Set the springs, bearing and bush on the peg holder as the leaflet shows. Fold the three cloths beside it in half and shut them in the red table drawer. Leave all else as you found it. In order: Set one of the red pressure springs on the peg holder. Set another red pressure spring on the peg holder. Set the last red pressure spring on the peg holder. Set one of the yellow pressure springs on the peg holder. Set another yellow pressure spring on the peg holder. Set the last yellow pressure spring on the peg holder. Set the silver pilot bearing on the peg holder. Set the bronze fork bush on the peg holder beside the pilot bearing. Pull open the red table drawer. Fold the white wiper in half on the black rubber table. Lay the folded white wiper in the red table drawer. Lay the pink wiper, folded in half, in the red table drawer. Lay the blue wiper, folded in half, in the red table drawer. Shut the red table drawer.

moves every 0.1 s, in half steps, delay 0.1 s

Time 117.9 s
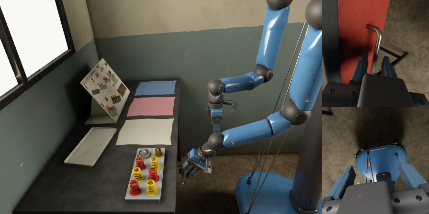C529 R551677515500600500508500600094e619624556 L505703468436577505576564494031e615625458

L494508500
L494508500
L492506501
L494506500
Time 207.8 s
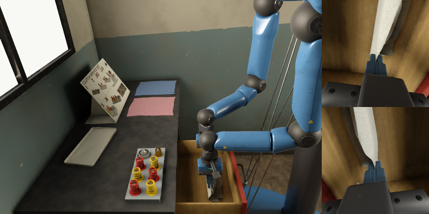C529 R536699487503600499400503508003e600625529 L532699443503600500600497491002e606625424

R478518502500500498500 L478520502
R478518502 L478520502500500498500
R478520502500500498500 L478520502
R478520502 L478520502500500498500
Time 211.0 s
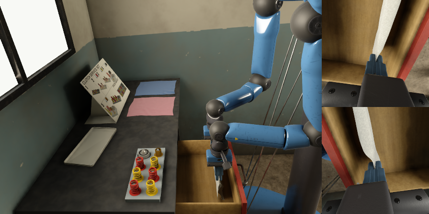C529 R545687486500600500400500508003e608625534 L542687443500600500600500492002e617623421

R526482498 L526482498
R516488499 L518488499
R510492499 L512492499
R506496500
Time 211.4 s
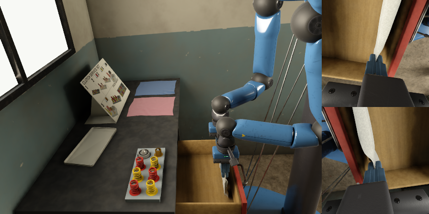C529 R550684486500600500400500508003e612625537 L547684442500600500600500492002e623622419

hold
hold
R500500500
hold
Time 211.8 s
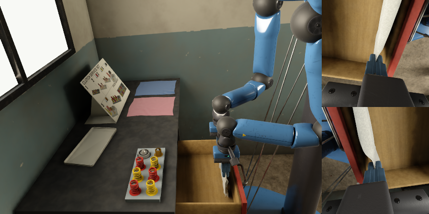C529 R551683486500600500400500508003e612625537 L547683442500600500600500492002e623622418

hold
hold
hold
hold
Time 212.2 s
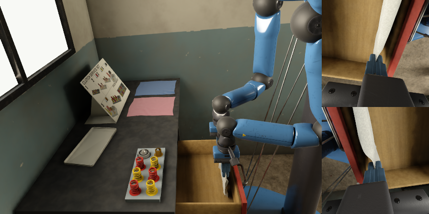C529 R551683485500600500400500508003e612625537 L547683442500600500600500492002e623622418

hold
hold
hold
hold
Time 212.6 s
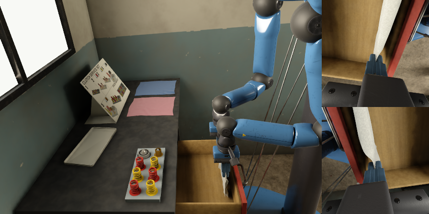C529 R551683485500600500400500508003e612625537 L547683442500600500600500492002e623622418

R502504500 L502504500
R502508500 L502508500
R502514500 L504514500
R504518500 L504518500
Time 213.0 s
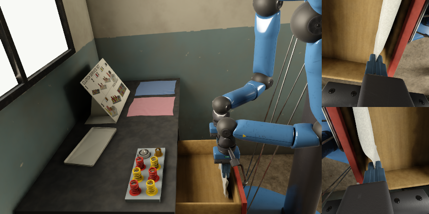C529 R551685485500600500400500508003e612625537 L547685442500600500600500492002e624622418

R504522500 L504522500
R504524500 L504524500
R498524500 L496522500
R490520501 L490518501500502500500
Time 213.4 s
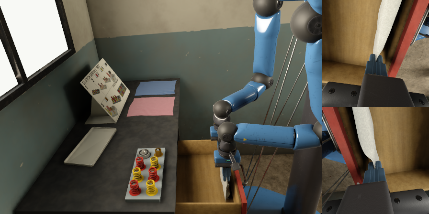C529 R552690485500600500400500508003e612625537 L548690442500600500600500492002e624621418

R480516502 L482514501
R476512502 L476514502
R474510502 L474512502
R474512502 L474512502
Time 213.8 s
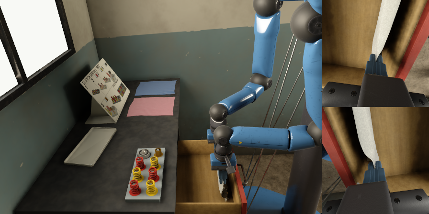C529 R548693486500600500400500508003e610625535 L544693443500600500600500491002e620623420

R476512502 L476512502
R474512502 L474512502
R474512502 L474512502
R476512502 L476512502
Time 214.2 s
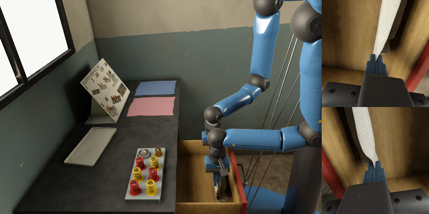C529 R542696486500600500400500508003e606625533 L538696443500600500600500491002e615624422

R476514502 L476514502
R478516502 L476514502
R476514502 L478514502
R476514504 L478516502
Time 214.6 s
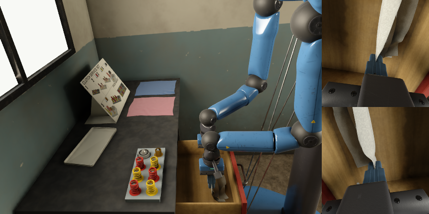C529 R537700487500600500400500508003e602625530 L533699443500600500600500491002e609625423

R476514502 L476516502
R478516502 L476514502
R478516502 L478516502
R478516502 L478516502
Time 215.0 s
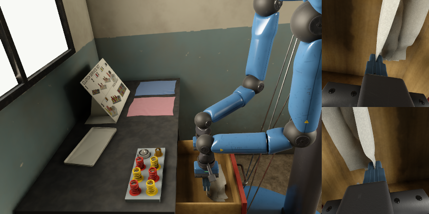C529 R531703487500600500400500508003e598625528 L528703444500600500600500491002e604625425

R480518502 L478516502
R478518502 L480518502
R480518502 L480520502
R480518502 L482520501
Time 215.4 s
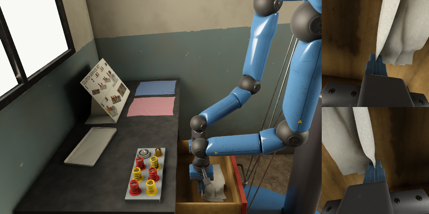C529 R526707488500600500400500508003e593624525 L523707444500600500600500491002e598625426

R482520501 L482520501
R482520501 L482518501
R484516501 L484516501
R486512501 L486514501
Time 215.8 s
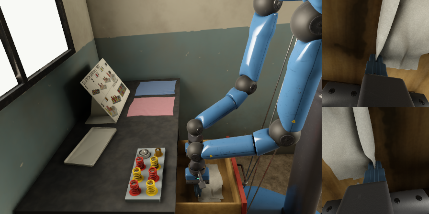C529 R522712488500600500400500508003e588623523 L519712445500600500600500491002e592625428

R492508501 L490508501
R494504500 L494504500
hold
hold
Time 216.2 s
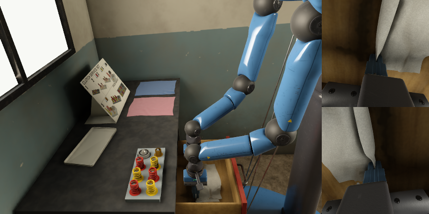C529 R520713488500600500400500508003e585622522 L517714445500600500600500491002e589625428

hold
R502504500500500500537 L500500500500500500537
hold
hold
hold
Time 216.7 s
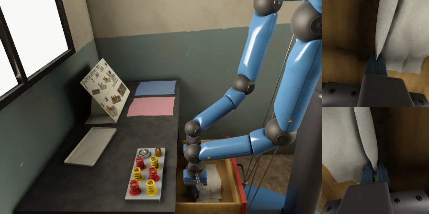C529 R521714488500600500400500508019e585622522 L517714445500600500600500491004e589625428

R500498500
hold
hold
hold
hold
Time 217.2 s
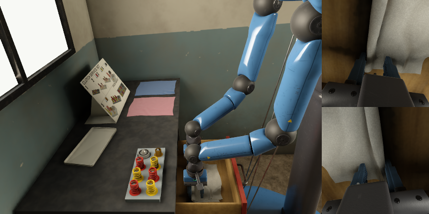C529 R521714488500600500400500508040e585622522 L517714445500600500600500491039e589625428

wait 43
R500494500 L500494500
R500488500 L500488500
R500482500 L502482500
R502474500 L502476500
R502468500 L502468500
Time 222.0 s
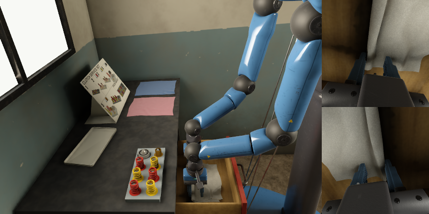C529 R521711488500600500400500508040e586622522 L517711445500600500600500491039e590625428

R504464500 L504462500
R508464499 L508462499
R510464499 L510466499
R510470501 L510470499
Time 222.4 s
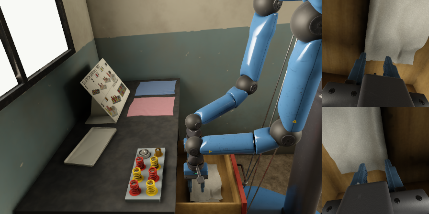C529 R521704488500600500400500508040e590623524 L518704445500600500600500491039e594625427

R508476499 L508476499
R504484500 L506484500
R504490500 L504490500
hold
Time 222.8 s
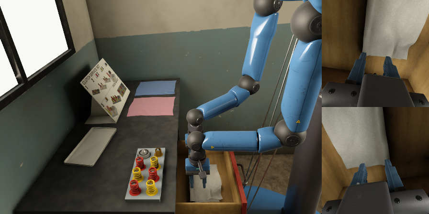C529 R523698488500600500400500508040e592624525 L520698444500600500600500491039e597625427

hold
hold
R502504500
R504508498
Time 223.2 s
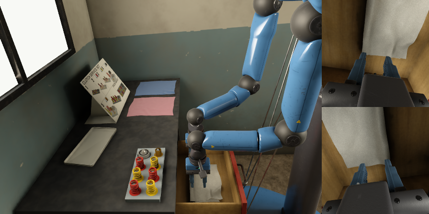C529 R523698488500600500400500508040e592624525 L520698444500600500600500491039e597625427

R508514497
R510518495
R514524495
R514526495
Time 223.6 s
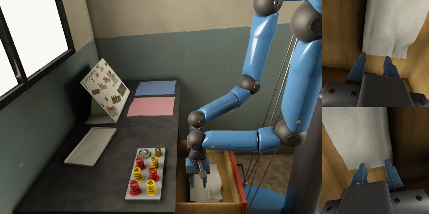C529 R525701487500600500400500508040e593624525 L520698444500600500600500491039e597625427

R512528495
R510530495
R508530495
R504528498
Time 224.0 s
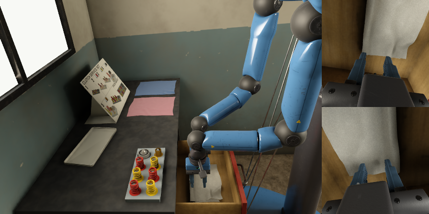C529 R528708486500600500400500508040e593624525 L520698444500600500600500491039e597625427

R502526500
R502522500
R502514500
R500508500
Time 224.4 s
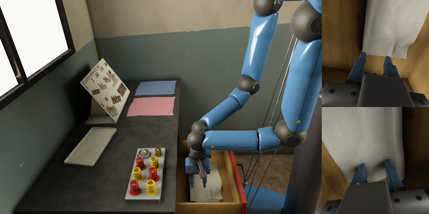C529 R528714486500600500400500508040e591623524 L520698444500600500600500491039e597625427

hold
R500500500
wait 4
R500502500
hold
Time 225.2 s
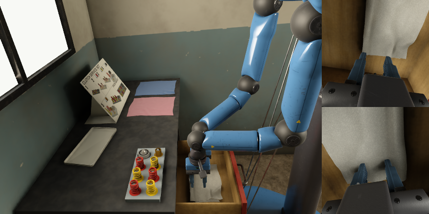C529 R528714486500600500400500508040e591623523 L520698444500600500600500491039e597625427

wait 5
R502502500
hold
R500500500
hold
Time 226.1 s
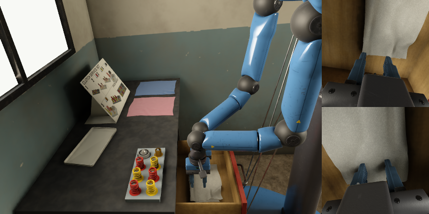C529 R528715486500600500400500508040e591623523 L520698444500600500600500491039e597625427

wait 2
R498500500
R496500500
R494502500
R492502501
R492500501
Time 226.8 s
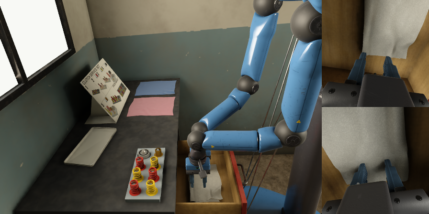C529 R528715486500600500400500508040e590623523 L520698444500600500600500491039e597625427

R492500501
R492500501
R492502501
R492502501
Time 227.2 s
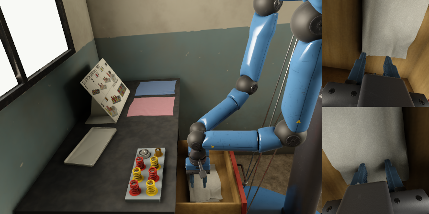C529 R526715486500600500400500508040e589623522 L520698444500600500600500491039e597625427

R492500501
R492500503
R492502503
R494502500
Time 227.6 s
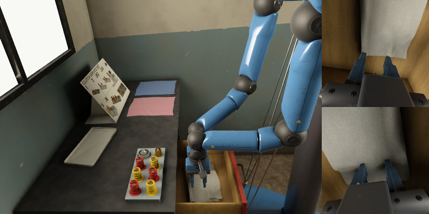C529 R524715486500600500400500508040e587622522 L520698444500600500600500491039e597625427

R494502500
R492500501
R490500501
R492502501
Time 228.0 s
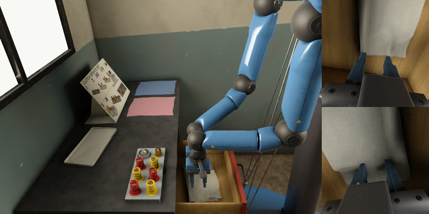C529 R523715486500600500400500508040e586622521 L520698444500600500600500491039e597625427

R492502501
R492502501
R492502501
R494502500
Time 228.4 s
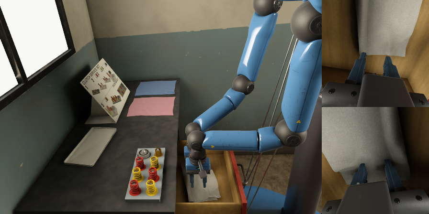C529 R521715486500600500400500508040e584621521 L520698444500600500600500491039e597625427

hold
hold
hold
R500486500
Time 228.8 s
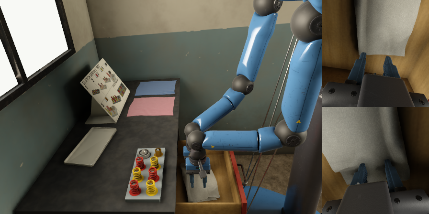C529 R520715486500600500400500508040e583621520 L520698444500600500600500491039e597625427

R500474502
R502472502
R502476502
R502486500
